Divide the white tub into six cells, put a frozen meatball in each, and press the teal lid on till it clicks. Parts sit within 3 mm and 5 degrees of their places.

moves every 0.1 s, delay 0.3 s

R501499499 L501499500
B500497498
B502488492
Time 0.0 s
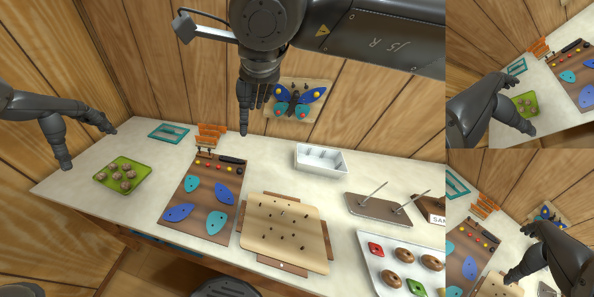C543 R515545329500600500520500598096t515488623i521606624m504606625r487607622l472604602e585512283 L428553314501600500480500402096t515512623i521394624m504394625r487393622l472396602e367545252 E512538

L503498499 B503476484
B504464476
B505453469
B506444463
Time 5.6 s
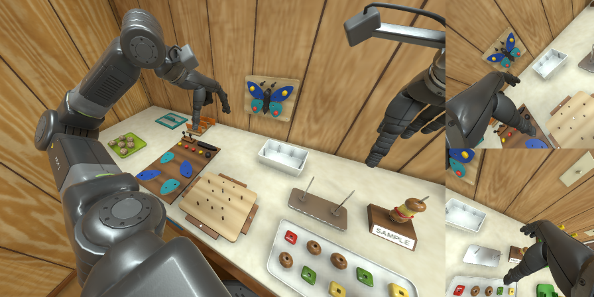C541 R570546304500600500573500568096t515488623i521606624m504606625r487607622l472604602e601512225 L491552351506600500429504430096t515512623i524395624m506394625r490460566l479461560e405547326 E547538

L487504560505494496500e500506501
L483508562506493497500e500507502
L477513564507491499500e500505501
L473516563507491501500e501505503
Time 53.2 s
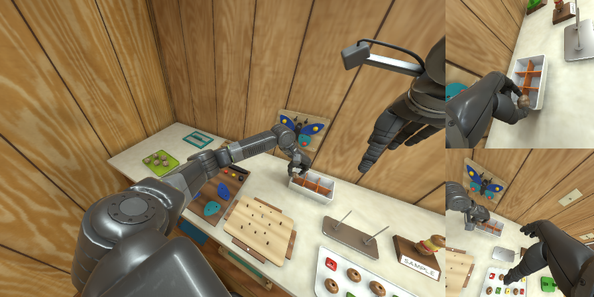C538 R577548310500600500573500568096t515488623i521606624m504606625r487607622l472604602e604516230 L587623363499600500400499492015t515474624i515433626m506455563r490458556l478459551e489590344 E547538

L551499491501495499500
L541499493500496499500
L526499496500497499500
L512498498
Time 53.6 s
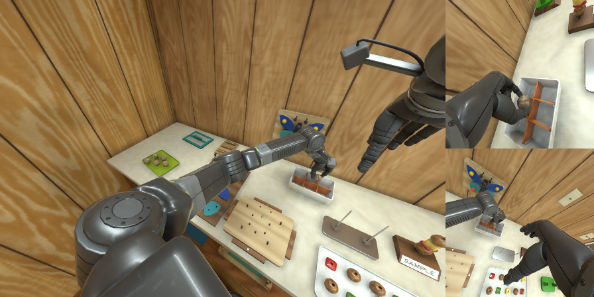C538 R576548310500600500573500568096t515488623i521606624m504606625r487607622l472604602e604516230 L609623359499600500401499485015t515474624i515433626m506455563r490458556l478459551e511584335 E547538

hold
hold
hold
hold
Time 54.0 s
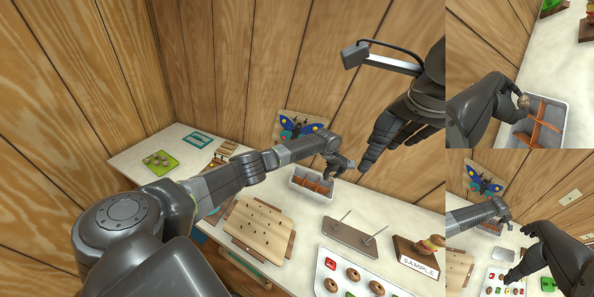C538 R576548310500600500573500568096t515488623i521606624m504606625r487607622l472604602e604516230 L616623358500600500402500483015t515474624i515433626m506455563r490458556l478459551e519580331 E547538

Lt500489497i502511497r500499499l500499500
L498499499
L497499499
hold
hold
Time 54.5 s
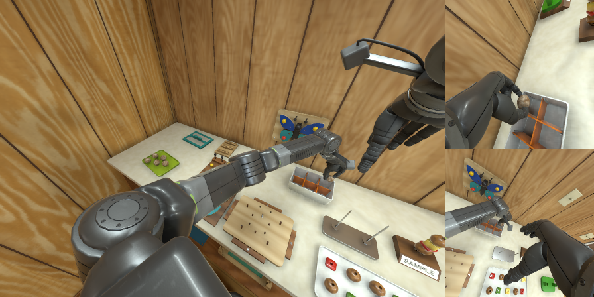C538 R576548310500600500573500568096t515488623i521606624m504606625r487607622l472604602e604516230 L616623359500600500402500483015t515474624i515433626m506455563r490458556l478458551e519581331 E547538

hold
L499509498
L499520498501500500500
L498527498
